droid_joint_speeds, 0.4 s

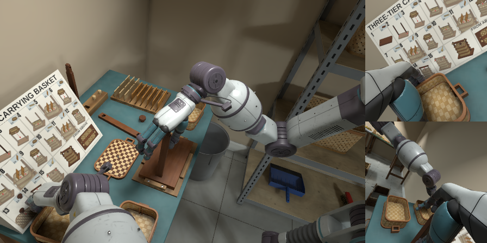R joints 31 13 -14 118 50 -83 -26, 605 -6 213, 16 27 -95, 48 82 31, 84, tips 21 6 153, 30 110 155, 5 110 155. L joints 73 40 -79 84 37 -54 58, 818 199 47, 0 -1 -100, -100 -2 0, 119, tips 23 24 147, 30 -117 154, 6 -115 154. Torso joints 542. Base. Camera 487 456 795, 10 -71 -69, -95 -28 15

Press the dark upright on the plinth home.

[-0.04, 0.08, -0.12, -0.02, -0.02, 0.14, 0.04, 0.30, 0.000, 0.000, 0.000, 0.000, 0.000, 0.000, 0.000, 0.000, 0.000, 0.00, 0.00, 0.00, 0.00, 0.00, 0.00, 0.00, 0.12, 0.000, 0.000, 0.000, 0.000, 0.000, 0.000, 0.000, 0.000, 0.000, 0.001, 0.000, 0.000, 0.000]
